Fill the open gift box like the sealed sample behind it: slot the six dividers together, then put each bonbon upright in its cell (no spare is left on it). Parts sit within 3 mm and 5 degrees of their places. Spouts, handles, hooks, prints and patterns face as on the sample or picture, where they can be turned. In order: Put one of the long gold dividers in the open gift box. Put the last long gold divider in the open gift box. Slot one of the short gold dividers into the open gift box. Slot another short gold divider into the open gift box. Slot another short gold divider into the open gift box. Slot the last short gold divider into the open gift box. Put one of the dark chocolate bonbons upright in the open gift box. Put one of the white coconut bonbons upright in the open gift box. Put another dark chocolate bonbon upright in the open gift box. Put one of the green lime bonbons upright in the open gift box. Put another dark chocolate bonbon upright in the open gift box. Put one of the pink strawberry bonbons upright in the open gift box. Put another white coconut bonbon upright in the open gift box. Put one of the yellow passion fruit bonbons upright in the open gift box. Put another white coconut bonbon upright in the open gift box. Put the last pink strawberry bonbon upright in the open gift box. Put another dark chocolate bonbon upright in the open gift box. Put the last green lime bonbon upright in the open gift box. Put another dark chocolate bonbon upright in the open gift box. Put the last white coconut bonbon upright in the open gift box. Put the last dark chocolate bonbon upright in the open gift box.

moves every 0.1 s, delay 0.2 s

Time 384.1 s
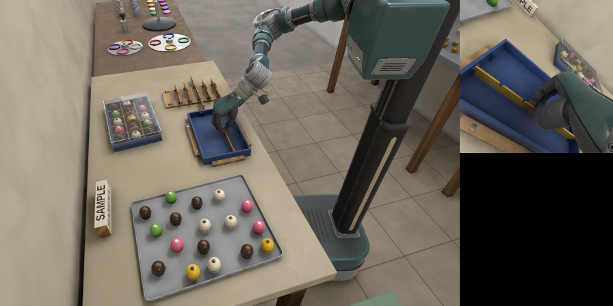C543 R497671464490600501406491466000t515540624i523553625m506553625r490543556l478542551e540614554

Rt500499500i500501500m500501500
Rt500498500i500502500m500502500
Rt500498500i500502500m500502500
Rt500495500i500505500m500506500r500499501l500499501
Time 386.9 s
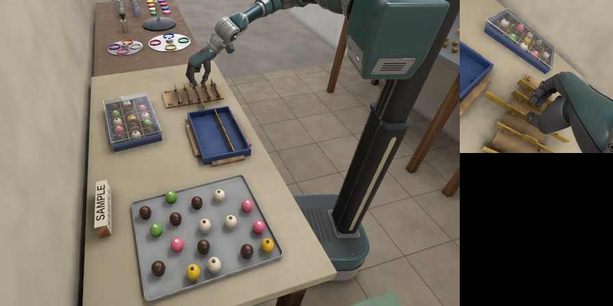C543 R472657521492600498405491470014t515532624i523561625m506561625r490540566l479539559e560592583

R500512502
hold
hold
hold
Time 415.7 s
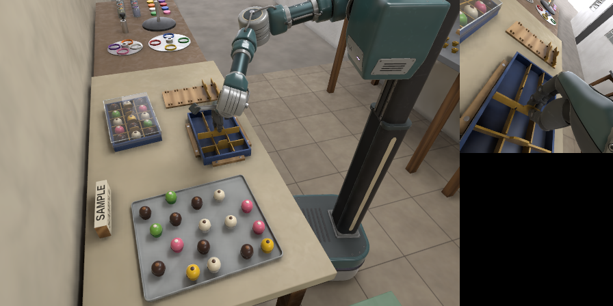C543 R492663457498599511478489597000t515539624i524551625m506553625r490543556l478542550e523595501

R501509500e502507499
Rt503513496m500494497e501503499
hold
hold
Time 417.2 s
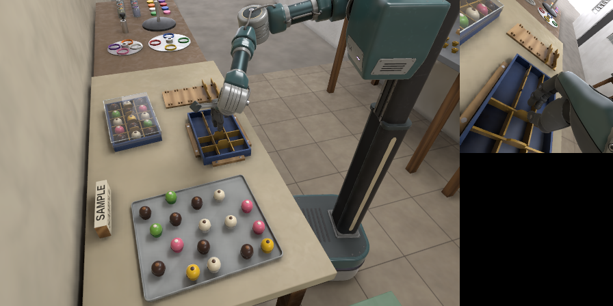C543 R492660459497599511473489596010t515534624i524558626m507559625r490542558l478541552e522594503

R495498532500480499500i499501500r500501503e498471535
R494499532500480500500r500500502l500500502e500479537
R495500532500480500500r500500502
R494499531500480500500r500499502
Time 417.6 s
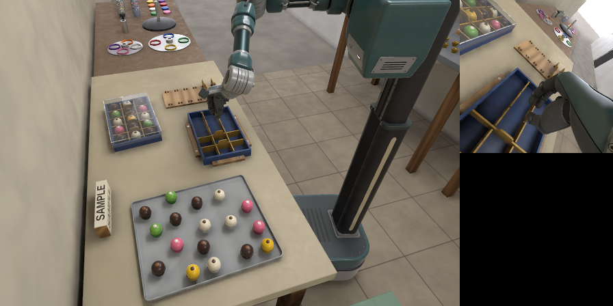C543 R490657471495599509450490586014t515533624i524561626m506561625r490541563l478540556e520578516

R495500531500480500500l501500502e508493543
R494499531500480500500e511495545
R495500531500480500500
R494500531500480500500
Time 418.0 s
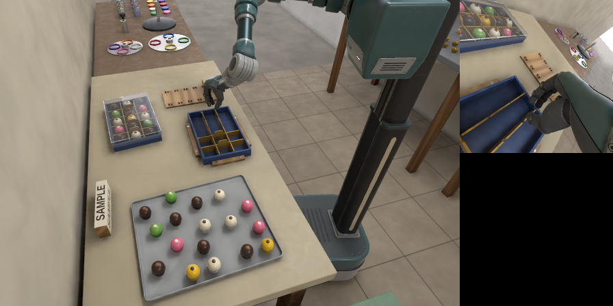C543 R487657484493599507428490568014t515533624i523561626m506561625r490540566l479540559e522573532

R494499531500480500500
R494499531500480500500
R495499531500480500500
R494499531499480500500e529498545
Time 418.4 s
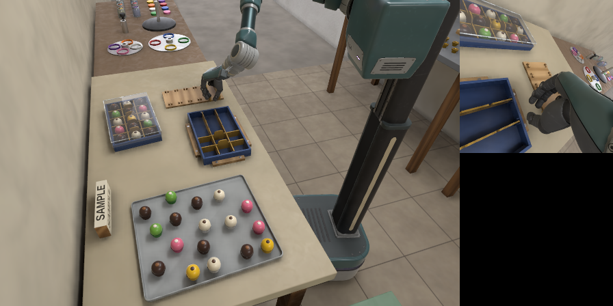C543 R485657497492600505411491546014t515533624i523561626m506561625r490540566l479540559e528569550

R494499531499480501500e534508547
R494499532500480501500e537515545
R494499532500480500500e537514539
R493498531500480500500e537511535
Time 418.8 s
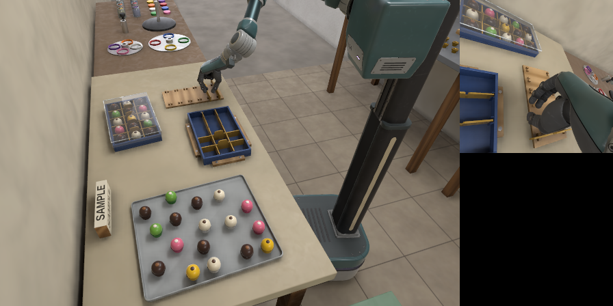C543 R482657509491600502402491519014t515533624i523561626m506561625r490540566l479540559e539569567

R494499531500480500500e535507530
R494500531500480500500e531505523
R494503530500480500500e527503519
R495505527500482500500e519504512
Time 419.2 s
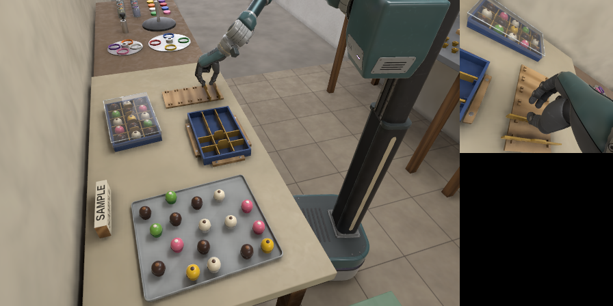C543 R479656522491600500401491492014t515533624i523561626m506561625r490540566l479540559e554573581

R497509518500488501500e510506507
R499514508500494501500e502507502
R501512501e499506498
Re499504499
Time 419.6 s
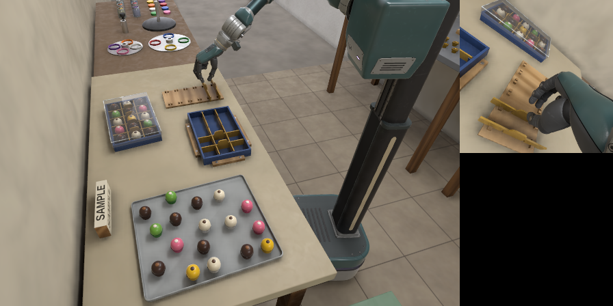C543 R478660532491600497405491471014t515533624i523561626m506561625r490540566l479540559e562575586

hold
R501499499500500500500
hold
hold
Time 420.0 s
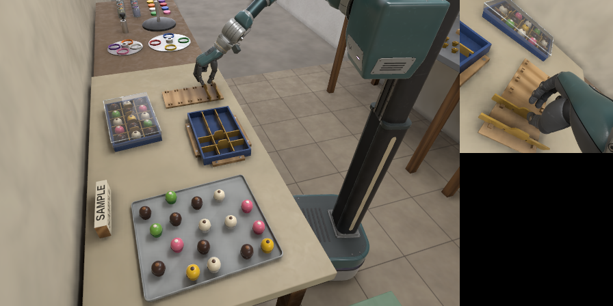C543 R477662532491600497405491470014t515533624i523561626m506561625r490540566l479540559e562576586

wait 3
R502499498
hold
hold
R501499499
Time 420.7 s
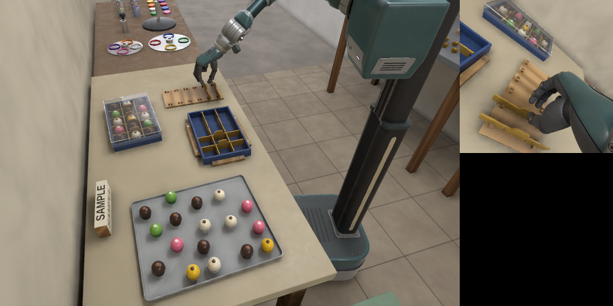C543 R477662532491600497405491470014t515533624i523561626m506561625r490540566l479540559e562576586

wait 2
R501505499
R501509499
R501512500
R501510500500501500500
R501506500
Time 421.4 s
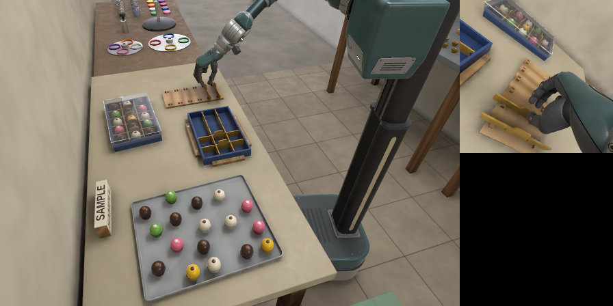C543 R477663532492600497405491470014t515533624i523561626m506561625r490540566l479540559e561577586

R501502499
hold
Rt500502500i500496500m500497500
Rt500504500i500494500m500495500
Ri500494500m500495500
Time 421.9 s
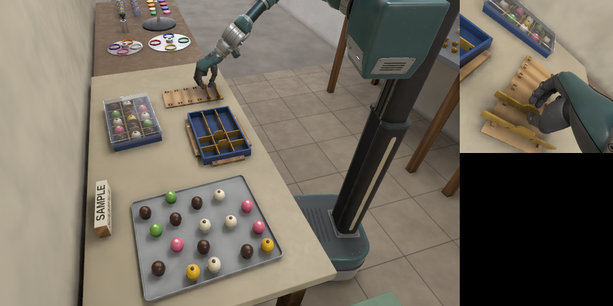C543 R477666532492600497405491471014t515533624i523561626m506561625r490540566l479540559e561579586

Rt500504501i500494500m500494500
Rt500504500i500494499m500494499
Rt500505500m500495500
Rt500504499i500498499m500499499
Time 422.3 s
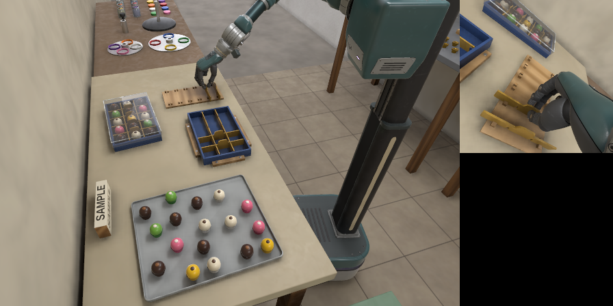C543 R477666532492600497405491471003t515536624i524555626m506555626r490540566l479540559e561579586

Rt501510497i499496499m500497498r500500499l500500499
Rt502515494i498494497m499495496r500500497l500500497
Rt502515494i498492497m499493496
Ri498491497m499492497r500500497l501500497
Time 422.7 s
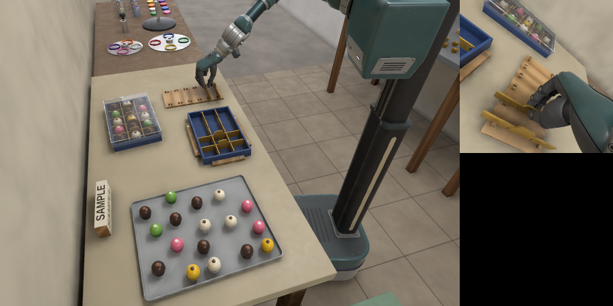C543 R477666532492600497405491471000t515538625i524553626m506553626r490540566l479540559e561579586

Rr500500497
Rl501501498
Rt502515495r500500497l500500498
hold
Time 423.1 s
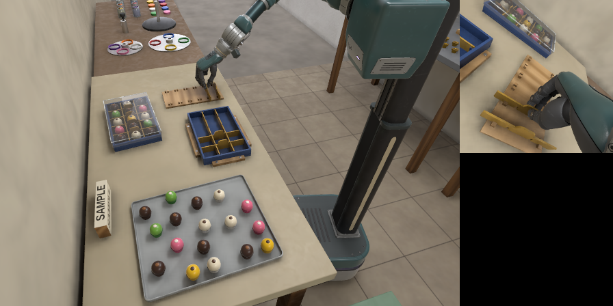C543 R477666532492600497405491471000t515539624i524552626m506552625r490540562l479540556e561579586

Ri498493497m500494497r500501497l500500498
R501495499
R501486499
R502473497500501500500r500501499l500501499
R503460495501503500500
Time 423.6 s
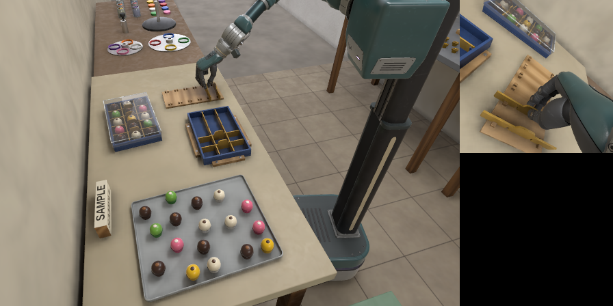C543 R477666532492600497405491471000t515538625i524551626m506552625r490541558l479540553e561579586

R504461487501507500500
R505475478500514500500r499501499l500501499
R507492472500519499500e482501489
R506498470500520500500
